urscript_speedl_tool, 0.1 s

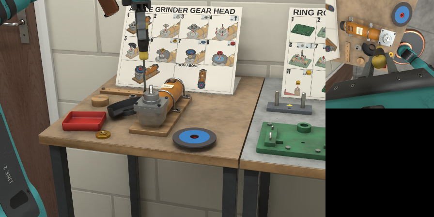R -66 269 1194, 1 100 0, 18 0 -98, 31. Camera 532, -1 38 93, 100 3 0

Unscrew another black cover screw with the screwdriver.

speedl(in_tool([-0.006, 0.000, -0.001, -0.01, -0.01, -0.43]), a=5)
rq_move(205)
